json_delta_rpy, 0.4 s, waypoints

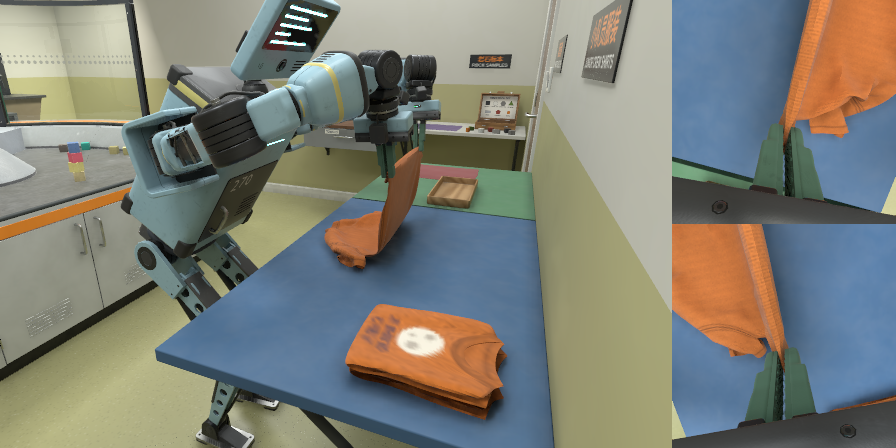R 550 -153 228, 9 19 -98, 100 -4 9, 4. L 556 155 228, 9 -20 -98, -100 -1 -9, 4. Base. Camera 762 -1008 439, -34 87 -35, 93 36 0

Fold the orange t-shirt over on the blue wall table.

{"right": {"position": {"x": 2.1, "y": -0.5, "z": -1.6}, "rotation": {"roll": 0.0, "pitch": -0.1, "yaw": 0.0}, "grip": 0.06}, "left": {"position": {"x": 1.3, "y": -0.5, "z": -1.2}, "rotation": {"roll": 0.3, "pitch": -0.3, "yaw": 0.0}, "grip": 0.06}, "base": {"forward": 0.0, "left": -0.2, "turn_left": 0.0}}
